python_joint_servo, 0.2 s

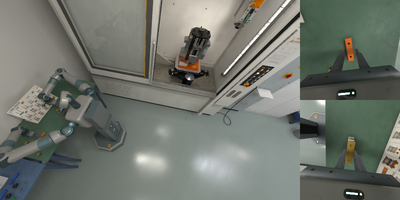R joints 106 24 -100 115 -79 81 0, 502 -47 137, 0 0 -100, 100 -1 0, 27. L joints 109 50 -123 107 -83 69 -38, 578 322 47, 0 0 -100, -100 1 0, 44. Torso joints 686. Base. Camera -731 395 1460, 5 -52 -85, -98 -18 5
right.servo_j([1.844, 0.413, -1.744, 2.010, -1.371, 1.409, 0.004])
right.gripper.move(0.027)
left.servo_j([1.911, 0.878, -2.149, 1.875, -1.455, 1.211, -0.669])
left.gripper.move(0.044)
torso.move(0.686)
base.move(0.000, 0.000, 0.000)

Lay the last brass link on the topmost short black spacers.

right.servo_j([1.821, 0.412, -1.759, 2.013, -1.400, 1.396, 0.009])
right.gripper.move(0.015)
left.servo_j([1.875, 0.869, -2.155, 1.866, -1.482, 1.182, -0.660])
